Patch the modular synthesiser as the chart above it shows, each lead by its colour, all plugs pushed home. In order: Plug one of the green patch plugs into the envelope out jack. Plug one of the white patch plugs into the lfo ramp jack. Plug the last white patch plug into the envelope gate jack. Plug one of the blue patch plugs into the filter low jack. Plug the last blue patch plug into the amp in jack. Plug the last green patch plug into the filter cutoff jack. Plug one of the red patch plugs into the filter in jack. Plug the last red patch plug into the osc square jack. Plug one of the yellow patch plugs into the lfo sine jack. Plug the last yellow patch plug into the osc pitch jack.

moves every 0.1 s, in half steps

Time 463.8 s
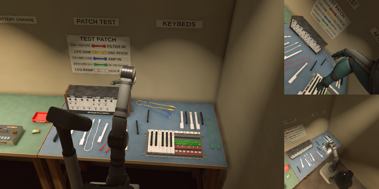C536 R483709540500600500506500600081t513490603i518589604m503590605e473725468

R502500501
Rm500499500
Ri498500500m500484499
Ri496500500m500463488
Ri496500500m501453468
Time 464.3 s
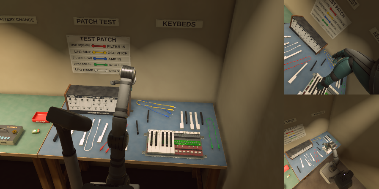C536 R483710540500600500506500600073t513490603i515589604m503562600e473725468

Ri497500500m502464463
Rm501484473
hold
Rm500498494
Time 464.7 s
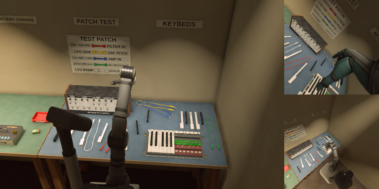C536 R483709540500600500506500600061t513490603i513589604m505537567e473725468

Rm500499495
B501497500
B505487500
B510474500
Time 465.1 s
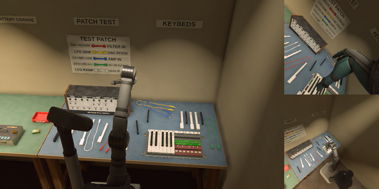C536 R485709541500600500506500600060t513489603i513589604m505536562e475725468

B516461500
B520451500
B523444500
B524439501
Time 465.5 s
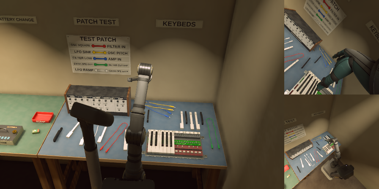C536 R506709548500600500506500600060t513489603i513589604m505536562e494725474

B525437501
B524438500
B522443500
B519451500
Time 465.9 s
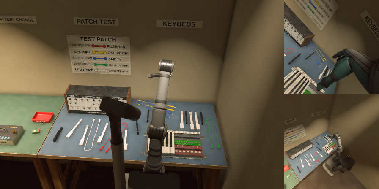C536 R531710556500600500506500600060t513489603i513589604m505536562e519725483

B516461500
B511473500
B506486500
hold
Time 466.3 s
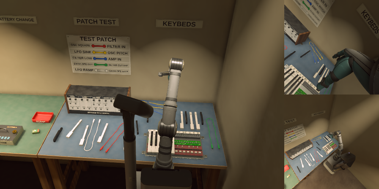C536 R541710560500600500506500600060t513489603i513589604m505536562e531725487

hold
hold
hold
R518520497500508497500t500501500i500499500
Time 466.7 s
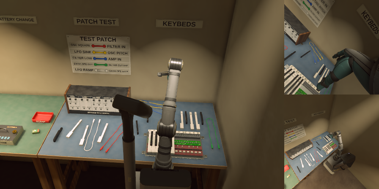C536 R540710559500600500506500600060t513489603i513589604m505536562e531725487

R534544489499518494500t500506501i500494501
R562576478500534487500t500509499i500489497
R580600472498548483500t500512494i500485489
R593620467496562476500t500513488i500487487
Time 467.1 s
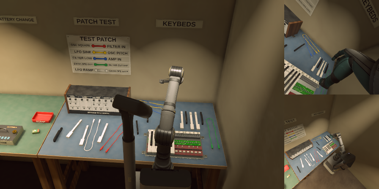C536 R550722556506600499525499597041t513501601i513573598m505536562e528723474

R600628465491572472500t500511488i500490490
R602632467487580471500t500511492i500490496
R603632468483586471500t501511496i501490499
R605634469480590471500t501510499i502488500
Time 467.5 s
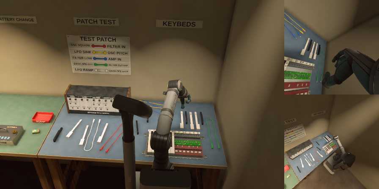C536 R567743550519597486565499576021t514515591i514561592m505536562e523724464

R606634470476592473500t501511499i501495500
R608634472473592476500i501495500
R611632471472592480500i500497500
R611634471470590483500t500501500i500496499
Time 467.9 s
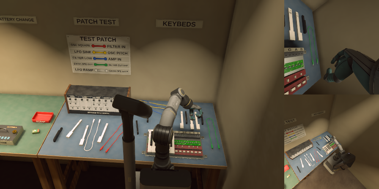C536 R584765544517591462594497534008t514524590i515554592m505536562e526723474

R610634469469586488500t500506497i502487494m501500498
R609634467471580492500t500499500i500499500m500501500
R605630469474572494500t501504498i501496498
R588622474478558498500t500499502i499506503
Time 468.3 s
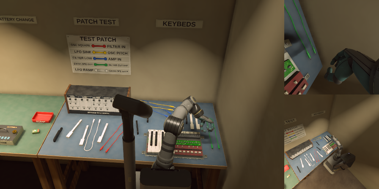C536 R601786539499583444599494491003t515527589i516549590m505537562e540728494

R568610480483546499500m500500501
R541588487487528500500t500498501
R521566494493516499500
R507538498
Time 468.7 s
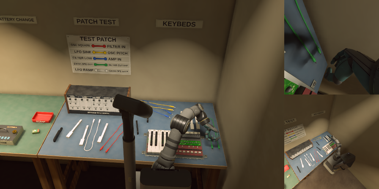C536 R608799537490579439597493475006t515526590i515553592m505537562e550736506

R501518498500502500500
hold
hold
hold
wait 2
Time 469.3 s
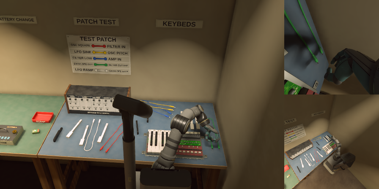C536 R608802536489579439596493474007t515526590i515553592m505537562e551736506

R505514507
R511530512500498500500
R514546514500496500500
R514552514
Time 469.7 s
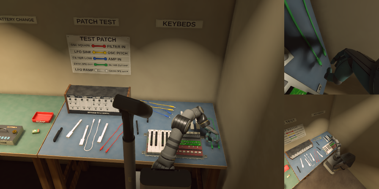C536 R610807538490578439597493475007t515525590i515553592m505537562e552738508

R511550509
R506542505500498500500
R503528503
hold
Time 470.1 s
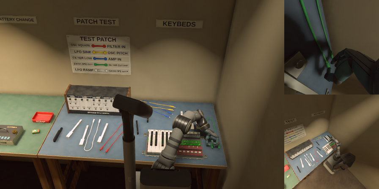C536 R611813539490578439597493476007t515525590i515553592m505537562e554741511

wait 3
R500500500
R500502500
R500506500
R500508500
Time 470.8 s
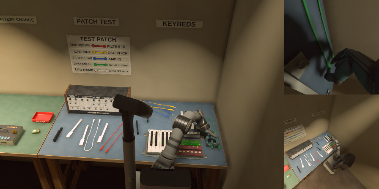C536 R611814539490578439597493476007t515525590i515553592m505537562e554741511

R500508500e508502496
R500508500
R500508500
R500510500
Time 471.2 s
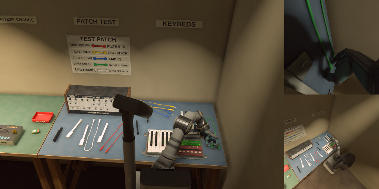C536 R611815539491578439597493476007t514526590i515553592m505537562e555742511

R500500500
hold
Rt501500501
Rt501500501
hold
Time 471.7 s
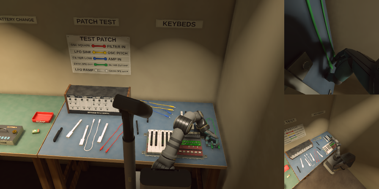C536 R611815539491578439597493476007t515526590i515553592m505537562e555742511

hold
Ri500499500
R499500502501500498500t500504501i500495500
R497500500t500504500
Ri500495500
Rt500503500i500499500
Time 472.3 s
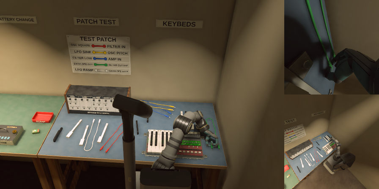C536 R611815539491579439597493476002t514529591i515549592m505537562e555742511

Rt501500500
Rt501509495i502489493m500500499
Rt503519487i505479484m500500497
R500498500t504522483i506477481
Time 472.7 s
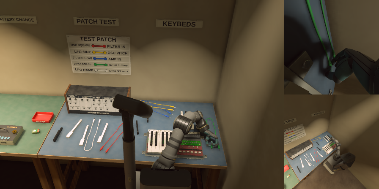C536 R611815539491579439597493476000t515530590i515548592m505537561e555741511

R499480502t503521485i505479483m500500497
R501454506t503518488i505480486m500500497
R501414521503500500500t501514491i503484489
R501384540507500495500t501512492i503485490m500500497
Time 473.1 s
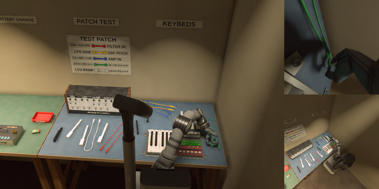C536 R611809540491579439597493476000t515530590i515548592m505537557e554740510

R499360561519500480500
R498348578532500464500
R497344590547500451500t502516490i504483488m500500498
R497344593557500446500t502519488i504481485m500500498
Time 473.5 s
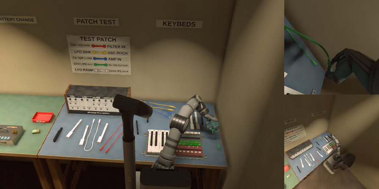C536 R611786552504588452595482474000t515530590i515548592m505537555e549737509

R499340587553498453500t503521485i505479482
R500338580542494464500t503523483i506477480m500501498
R501344565512474476500t504525480i507475477
R501358552484452485500t504526479i507474475
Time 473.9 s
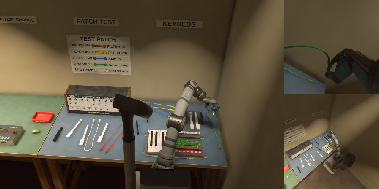C536 R611760566526594476590468471000t515530590i515548592m505538553e545737510

R502380535462432487500
R502400523453422488500t504526478
R501416514452416489500
R501426508454414491500
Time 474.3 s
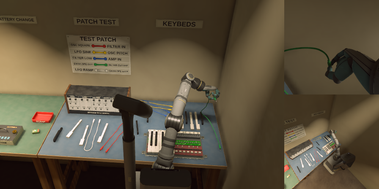C536 R612742571543585470590460517000t515530591i515548593m505538552e542734507

R499430504455412492500
R500432500459410493500
R500430497464408494500
R501428493467408496500
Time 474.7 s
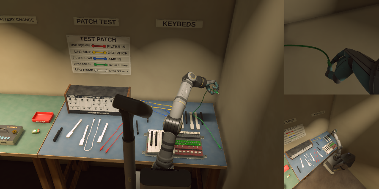C536 R612730571560576477567467567000t515530591i515548593m505538552e539727494

R500422490471406495500
R501412486475406493500
R501402480481404485500
R502394476490406477500
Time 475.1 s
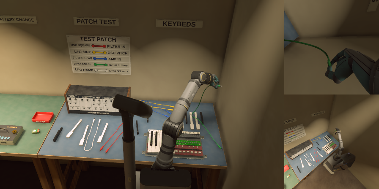C536 R613717570569572500522478595000t516530591i515548593m505538552e539726488

R498392470499408463500
R499392466508414452500
R498398465514420442500
R499406463518430437500
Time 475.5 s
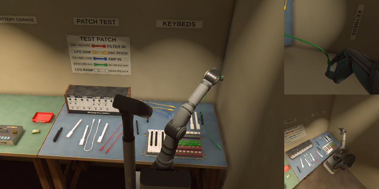C536 R613701566575558533475478595000t516530591i515548593m505538552e542725484

R498418468518442437500
R498430470518456440500
R499448479515468450500
R500464484510478462500
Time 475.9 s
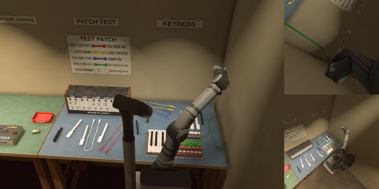C536 R612685561574524563439486578000t516530591i515548593m505538552e544726481

R501478493506488477500t502523482i506476478
Rt501520486i505479482m500501499
R500496500501498496500t500516489i504482485m500501498
R499500502t499512492i503485489
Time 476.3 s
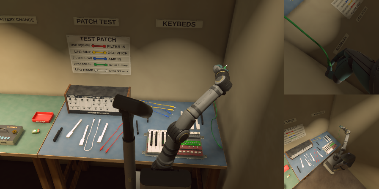C536 R612682560572514567433490574000t516530591i515548593m505539551e544726481

Rm500499500
hold
hold
hold
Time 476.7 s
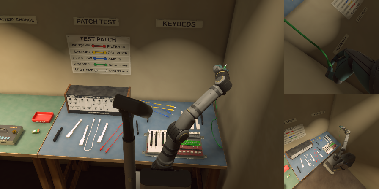C536 R612682560572514568433491574000t514530590i516548593m505538551e544726481

hold
R502500504
hold
hold
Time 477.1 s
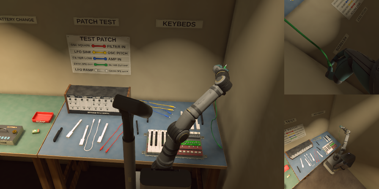C536 R612683560572514568433491574000t514530590i516548593m505538551e544726481

R500500503
hold
hold
R499498502
R500488503e500488500
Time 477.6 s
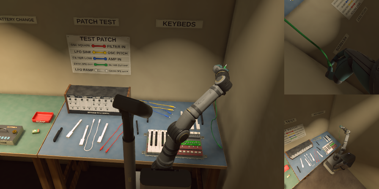C536 R612683560572514568433491574000t514530590i516548593m505538551e544726481

R500472503e500472500
R502454501e504456501
R502440501e510450503
R500434500e513450506
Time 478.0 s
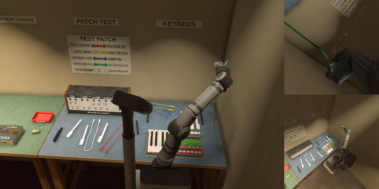C536 R612678560572514568433491574000t514530590i516548593m505538551e545720481

R500436503e511450506
R500442503e506448502
R502446501e502446501
R502450501t502512494m500500501e497446497
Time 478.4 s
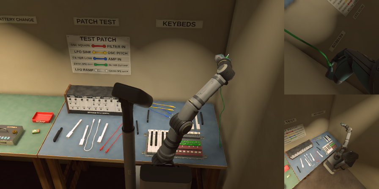C536 R612666560572514568433491574000t514530590i516548593m505538551e547712482

R500450500e496446499
R500448503e500448500
R500448503e500448500
R500446503e502448501
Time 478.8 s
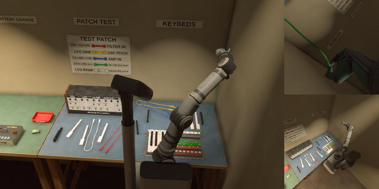C536 R612658560572514568433491574001t514529590i516547592m505538552e546703482

R502448501e498446499
R500452500e493444497
R502462501e485444493
Re487460494
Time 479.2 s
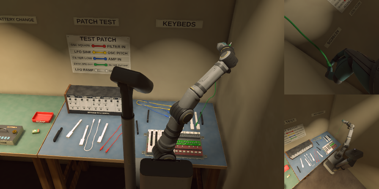C536 R612650560572514568433491574001t514529590i516547592m505538552e546694481

hold
R499498502
hold
hold
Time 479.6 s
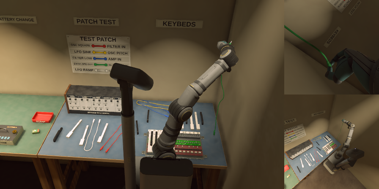C536 R612649560572514568433491574001t514529590i516547592m505538552e544692481

hold
hold
hold
hold
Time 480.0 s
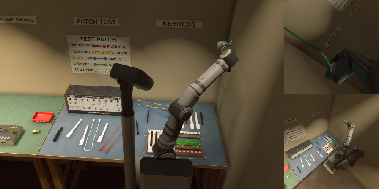C536 R612649560572514568433491574001t514529590i516547592m505538552e544692481

hold
hold
hold
hold
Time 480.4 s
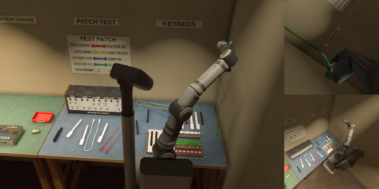C536 R612649560572514568433491574001t514529590i516547592m505538552e544692481

hold
hold
hold
hold
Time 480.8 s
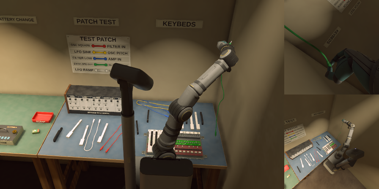C536 R612649560572514568433491574001t514529590i516547592m505538552e544692481

hold
hold
hold
hold
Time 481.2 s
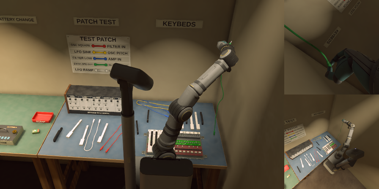C536 R612649560572514568433491574001t514529590i516547592m505538552e544692481

hold
hold
hold
hold
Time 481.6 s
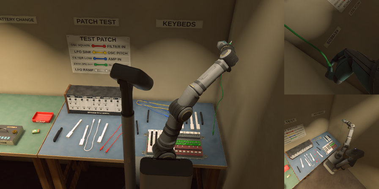C536 R612649560572514568433491574001t514529590i516547592m505538552e544692481

hold
hold
hold
hold
